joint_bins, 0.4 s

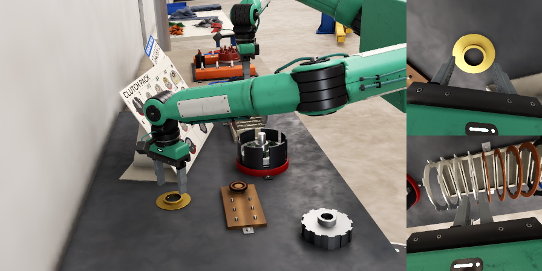R joints 121 49 -120 118 -74 76 -118, 505 -232 1047, -1 1 -100, -1 -100 -1, 16. L joints 89 24 -103 56 -83 78 -103, 768 220 909, 0 0 -100, 71 -70 0, 68. Torso joints 644. Camera 699 1196 1450, -2 -92 -39, -100 5 -7

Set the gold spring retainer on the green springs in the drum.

128 128 128 128 128 128 128 38 125 127 128 126 127 125 127 157 128
